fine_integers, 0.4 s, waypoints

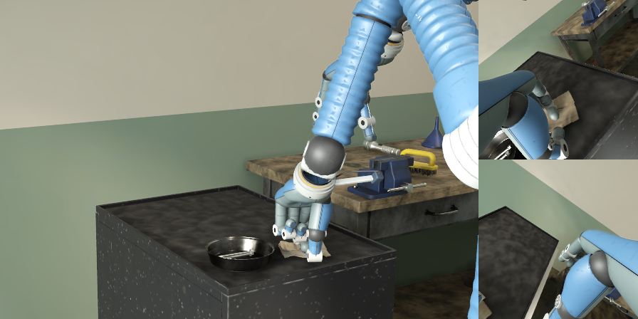R 654 68 268, 0 0 -100, 100 0 0, 154, tips 26 -17 196, 37 167 199, 7 168 200, -22 168 194. L 545 255 5, 6 -2 -100, -95 31 -6, 7, tips 30 -51 176, 32 -99 179, 11 -70 120, -18 -64 106. Camera -812 1315 618, 82 -53 -22, -54 -84 2
65417,6785,26773,22207,22215,-36,15360,2631,-1732,19637,3711,16702,19851,696,16783,19960,-2207,16840,19372,54537,25474,530,-18170,25187,-721,727,2956,-5147,17614,3180,-9919,17879,1074,-7009,11979,-1849,-6445,10640

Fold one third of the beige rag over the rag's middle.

65378,6795,26789,22209,22216,-50,15360,2630,-1731,19637,3712,16702,19851,695,16783,19960,-2208,16840,19372,54560,25518,68,-18153,25194,-774,101,2960,-5863,17580,3286,-9400,17853,1070,-7020,11990,-1847,-6465,10600
